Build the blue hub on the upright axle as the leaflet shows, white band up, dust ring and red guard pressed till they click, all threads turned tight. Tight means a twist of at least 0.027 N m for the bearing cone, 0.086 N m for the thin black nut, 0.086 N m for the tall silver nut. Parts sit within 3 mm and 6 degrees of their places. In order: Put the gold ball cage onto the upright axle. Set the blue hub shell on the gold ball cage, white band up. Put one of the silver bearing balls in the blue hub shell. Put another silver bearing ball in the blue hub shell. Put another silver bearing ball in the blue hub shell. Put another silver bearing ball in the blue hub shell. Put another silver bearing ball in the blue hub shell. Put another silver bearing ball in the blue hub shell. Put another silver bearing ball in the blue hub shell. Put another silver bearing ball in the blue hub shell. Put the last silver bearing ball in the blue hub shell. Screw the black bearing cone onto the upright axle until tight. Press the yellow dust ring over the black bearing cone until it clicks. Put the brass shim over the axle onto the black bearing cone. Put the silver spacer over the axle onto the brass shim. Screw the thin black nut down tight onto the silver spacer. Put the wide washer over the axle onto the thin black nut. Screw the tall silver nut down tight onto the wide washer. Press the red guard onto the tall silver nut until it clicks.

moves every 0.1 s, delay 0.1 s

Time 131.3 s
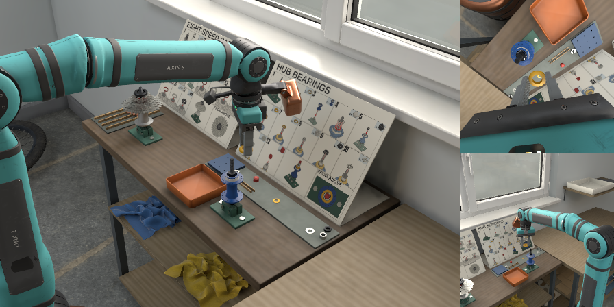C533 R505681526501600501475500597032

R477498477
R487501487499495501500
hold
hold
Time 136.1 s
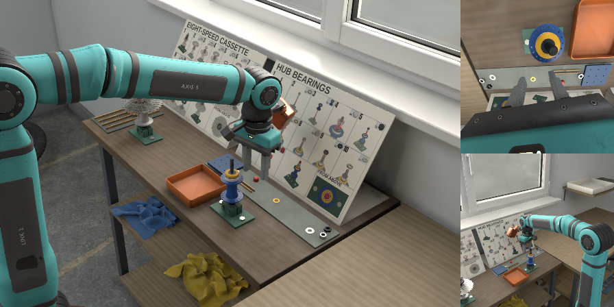C533 R514699525500600500422500563045

R536540514500453499500
R529539511500465500500
R522535508500477500500
R512524504501488500500
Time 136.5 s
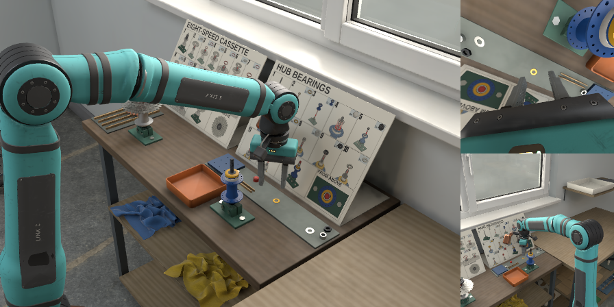C533 R525711529500600499402500521045

hold
hold
R500500500
hold
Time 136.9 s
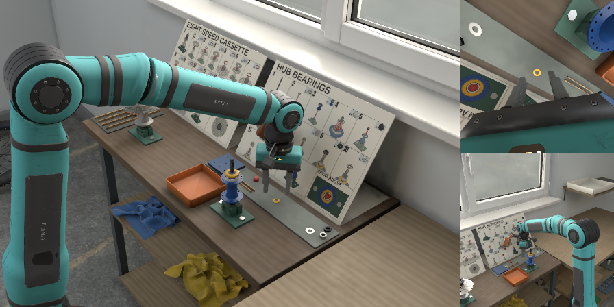C533 R527715530500600500401500514045

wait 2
R499508500500500500484
R499517500
R500523500
R500522500
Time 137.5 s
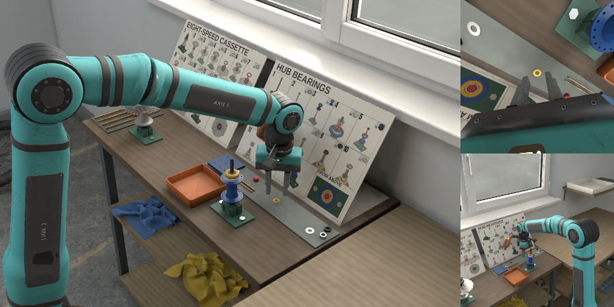C533 R527717530500600500401500514029

R499515500
R499507500
hold
hold
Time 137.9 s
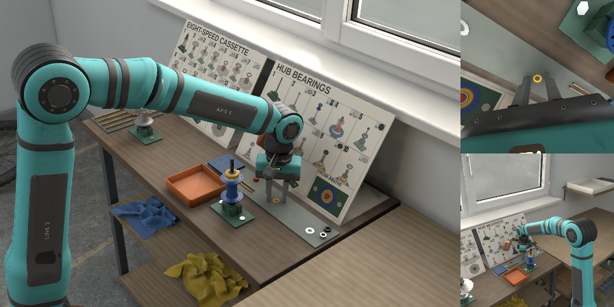C533 R527723530500600500401500514029

R499500500500500500497
hold
R499500500500500500497
hold
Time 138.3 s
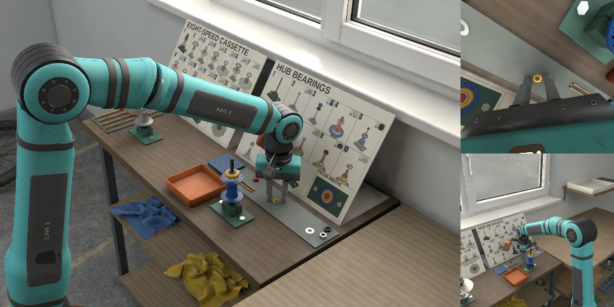C533 R527723530500600500401500514026

R499500500500500500497
hold
R499500500500500500497
hold
